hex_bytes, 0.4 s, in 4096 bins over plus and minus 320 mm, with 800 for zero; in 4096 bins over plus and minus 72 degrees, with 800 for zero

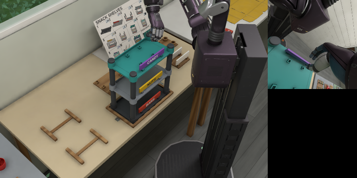R 99 960 1288, -29 95 -12, 58 7 -81, 22, tips 13 22 105, 18 56 105, 3 57 105, -11 57 102, -23 59 92. Base. Camera 1405, 0 71 70, 100 -1 0

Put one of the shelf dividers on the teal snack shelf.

8018027FF800800800B9F8008008008008008008008008008008008008008008007F59406AB
